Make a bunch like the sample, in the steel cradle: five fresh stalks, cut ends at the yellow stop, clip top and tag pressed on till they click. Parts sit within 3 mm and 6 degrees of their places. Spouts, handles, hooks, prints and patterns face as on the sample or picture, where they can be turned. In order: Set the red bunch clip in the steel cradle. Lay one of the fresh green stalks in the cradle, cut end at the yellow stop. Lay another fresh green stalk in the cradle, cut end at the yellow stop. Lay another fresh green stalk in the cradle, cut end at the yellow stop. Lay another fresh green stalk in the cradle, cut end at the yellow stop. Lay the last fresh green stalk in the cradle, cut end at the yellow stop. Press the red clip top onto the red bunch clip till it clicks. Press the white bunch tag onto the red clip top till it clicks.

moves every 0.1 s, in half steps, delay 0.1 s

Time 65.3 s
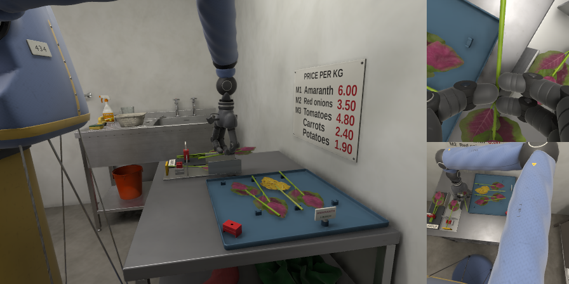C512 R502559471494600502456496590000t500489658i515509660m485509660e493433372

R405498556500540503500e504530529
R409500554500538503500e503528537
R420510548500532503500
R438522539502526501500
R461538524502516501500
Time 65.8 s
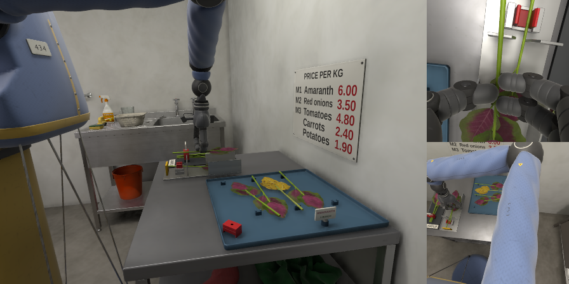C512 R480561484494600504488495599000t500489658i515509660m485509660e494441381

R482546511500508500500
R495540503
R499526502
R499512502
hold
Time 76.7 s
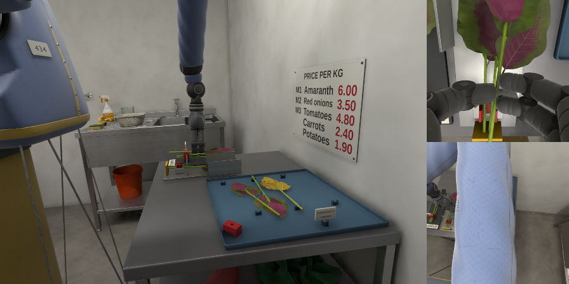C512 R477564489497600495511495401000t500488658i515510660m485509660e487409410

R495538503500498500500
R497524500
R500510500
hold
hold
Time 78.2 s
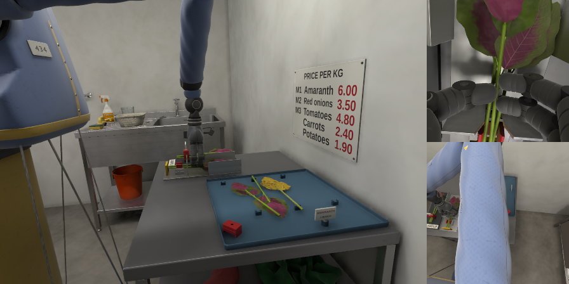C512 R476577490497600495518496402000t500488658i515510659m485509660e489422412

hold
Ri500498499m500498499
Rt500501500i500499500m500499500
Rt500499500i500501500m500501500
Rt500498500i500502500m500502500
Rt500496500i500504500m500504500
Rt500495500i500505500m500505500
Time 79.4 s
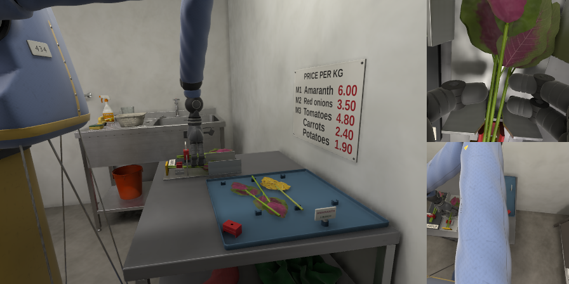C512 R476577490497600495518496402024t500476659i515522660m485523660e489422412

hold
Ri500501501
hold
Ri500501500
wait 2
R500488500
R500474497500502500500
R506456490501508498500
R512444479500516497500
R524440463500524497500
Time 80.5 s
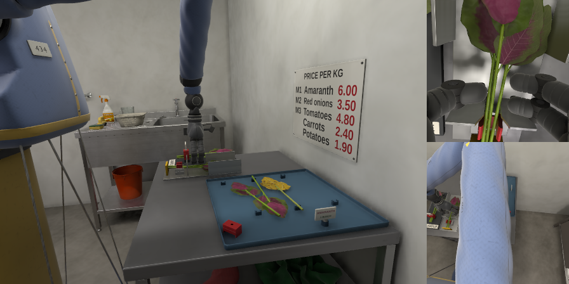C512 R477570489497600496514496401024t500476659i515523660m485523660e489416407

R534444450501532496500
R540462437500538494500
R547476430500540494500e504484424
R548490428500538494500
R552496426500538494500
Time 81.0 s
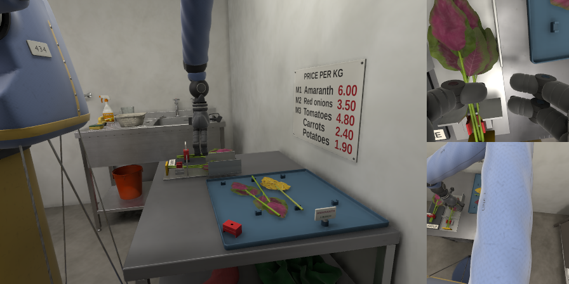C512 R487560473501600497482497402024t500476659i515523660m485523660e490410387

R551500425501538496500
R553498425502540494500
R551498425502540494500
R549498426502540494500e494506427
R551498428502538494500
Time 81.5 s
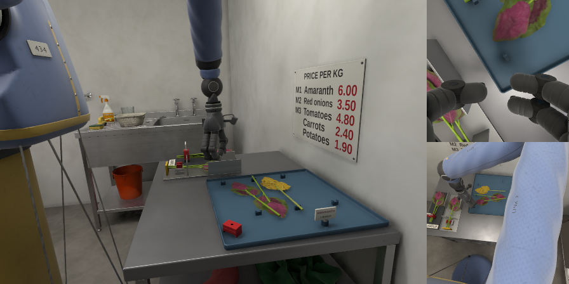C512 R502560452504600498448500414024t500476659i515523660m485523660e490412365

R552496426502538494500
R552498423502540494500
R551500425502540494500
R551508428502540494500
R547516432504538495500e488522440
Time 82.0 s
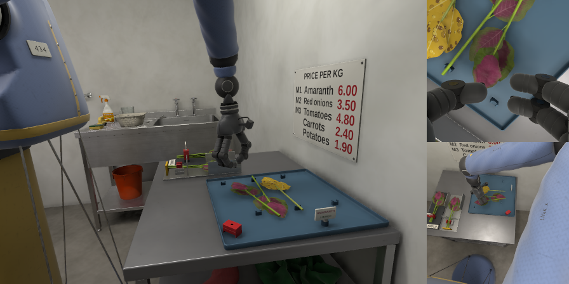C512 R516560432508600499421506438024t500476659i515523660m485523660e487415345

R543530437504538495500
R540540447504534495500e493560447
R529548459504526495500e493578447
R520548470503520497500e496568465
R510536485500512497500e501544490
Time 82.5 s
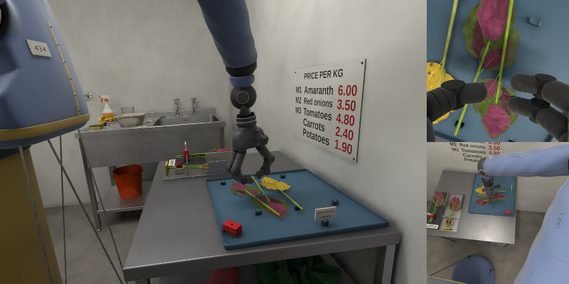C512 R526571417511599500407510465024t500476659i515523660m485523660e484428332

R503520497500504497500
R497508503
R496500502
R497498503
hold
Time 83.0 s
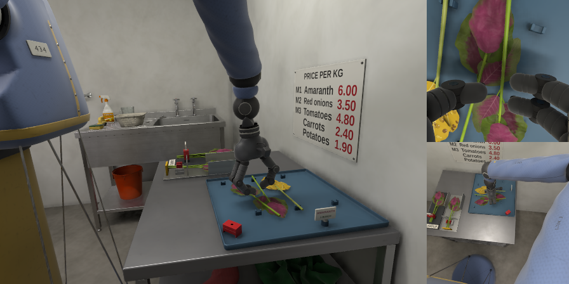C512 R527575416512599500406511468024t500476659i515523660m485523660e484431332

hold
hold
hold
R497494503
hold
R499496502
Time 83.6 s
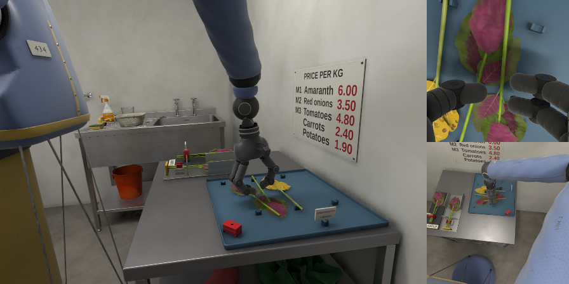C512 R527575416512599500406511468024t500476659i515523660m485523660e485431332

hold
hold
R497504500t500505500i500495500m500494500
R496512499
R494524498i500495500m500494500
R495530496t500503500i500495500m500494499
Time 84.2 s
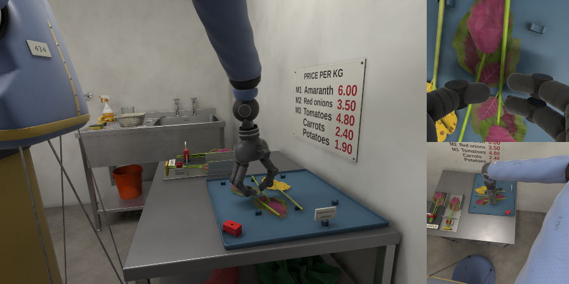C512 R527578415512599500406511468015t500481659i515518660m485517660e485433332

R497526497t500503500i500495500m500494499
R497518500t500503500i500495500m500495500
Rt500504500i500495500m500495500
R497500503t500504500i500495500m500495500
Rt500504500i500495500m500496500
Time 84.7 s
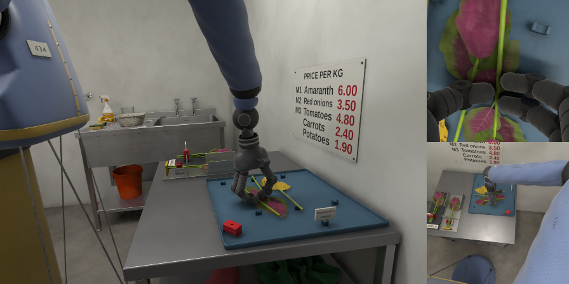C512 R527583415512599500406511468002t500486659i515511660m485509660e485436332

Rt500504500i500496500m500497500
Rt500505500
Rt500501499i500500499
Rt500502497i500498498m500497498
R496498502
R494494500t500503498i500497499
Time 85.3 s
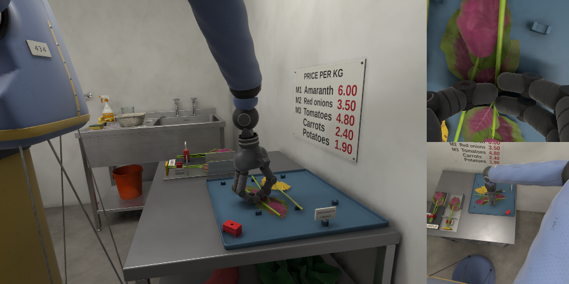C512 R527583415512599500406511468000t500488658i515508660m485507660e485436332

R492490501
R487486500
R484476500
R486464501e497478495
R490462502
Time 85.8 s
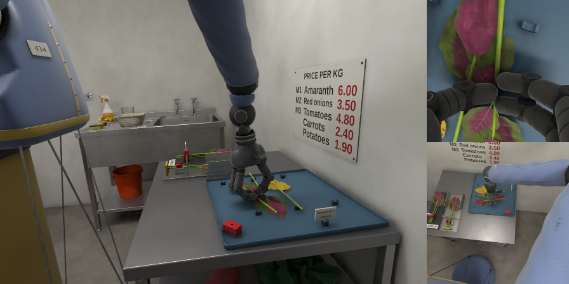C512 R524578414512599500406511468000t500488658i515508660m485507660e484433330

R494466500
R496480502
hold
hold
hold
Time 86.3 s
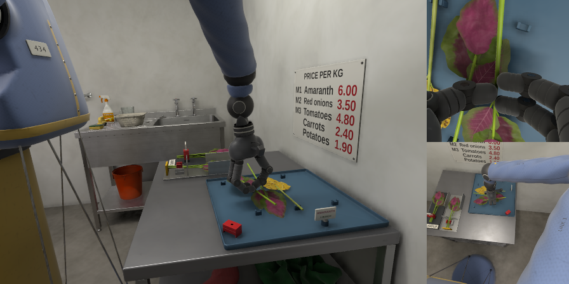C512 R523574415512599500406511468000t500488658i515508660m485507660e484430329

hold
R497496500
hold
R498496499
R497498500
R497498500
hold
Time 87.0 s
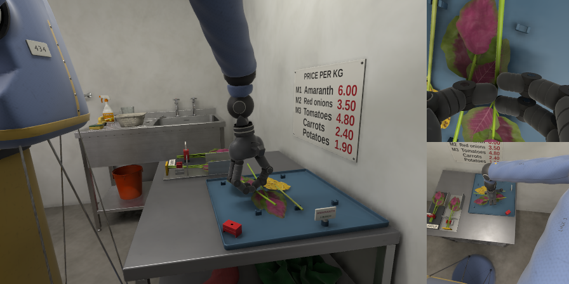C512 R523574414512599500406511468000t500488658i515508660m485507660e483430329

hold
hold
R499500502499500504500
R500502500495496509500
R504508498491490516500
R507510501489482522500
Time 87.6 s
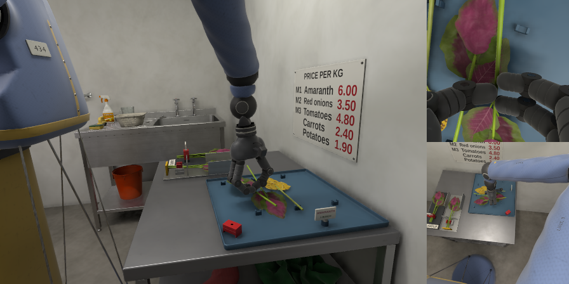C512 R524575413505600497407504465000t500488658i515508660m485507660e485430333

R510510503489476522500
R510506503490470518500
R509502502492468512500
R507500501495468506500e510492540
R506498502497474503500
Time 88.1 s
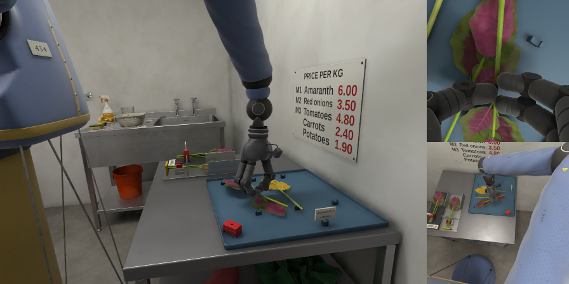C512 R526577414493599489420488442000t500488658i515508660m485507660e489429346

R503498503499484502500
hold
hold
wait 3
R497498503
Rt500502499m500497498
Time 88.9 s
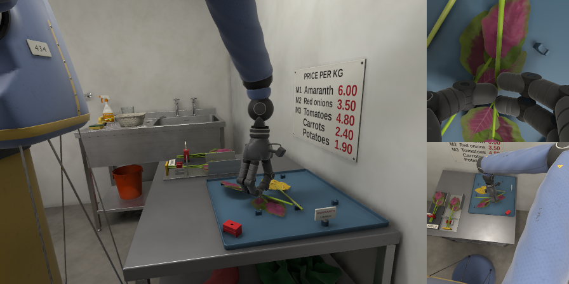C512 R527578414493599488424487436000t500488658i515508660m485507660e489428348

hold
hold
R497486503
R497472503
R494454508500506497500
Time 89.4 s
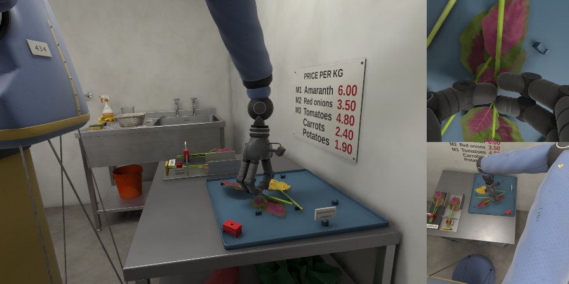C512 R527575414493599488424487436000t500488658i515508660m485507660e489427347

R489444517500516497500
R482442524498526496500
R477448530498532496500e499482507
R475458536497536495500
R472466542497540495500
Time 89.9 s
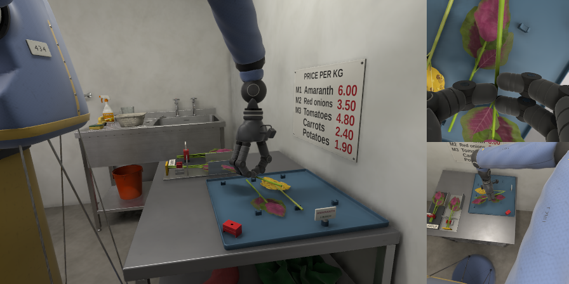C512 R522562420494599489411490456000t500488658i515508660m485507660e488420347

R468480547498540496500
R466490550498540496500
R464496551498540496500
R465496554500538494500
R464496551500538494500
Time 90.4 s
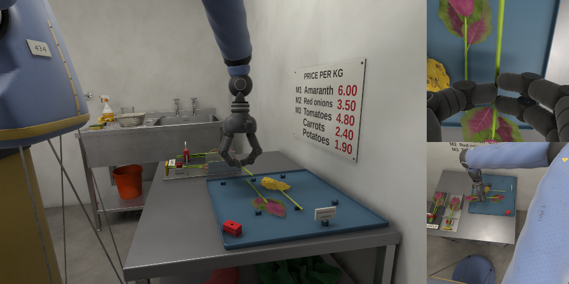C512 R514560433495599490401494491000t500488658i515508660m485507660e490424351

R463496553500540494500e508518531
R463498553498540496500e508516533
R463498553498538496500e506496545
R464500551498538496500e505484549
R464496551500538494500e505494544
